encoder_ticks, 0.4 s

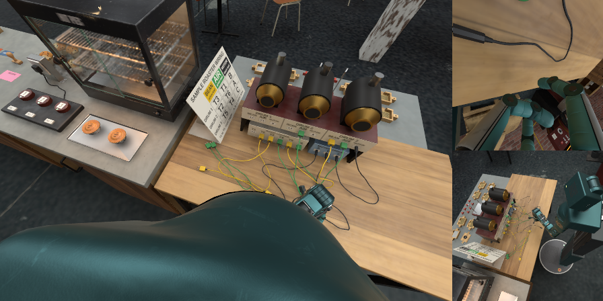R joints 37 4 97 3 -103 69, 313 -269 59, -16 -57 -80, -20 -78 59, 42, tips 0 30 106, 25 15 152, -25 15 152. Torso joints 834. Base. Head 19 60. Camera 93 22 852, 47 16 -87, 33 -94 0
2469,2090,3157,2085,876,2831,42,0,30,106,25,15,152,-25,15,152,834,0,0,2048,2266,2734

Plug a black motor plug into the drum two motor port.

2395,2122,3104,2062,920,3240,42,0,30,107,25,15,152,-25,15,152,834,0,0,2048,2266,2734
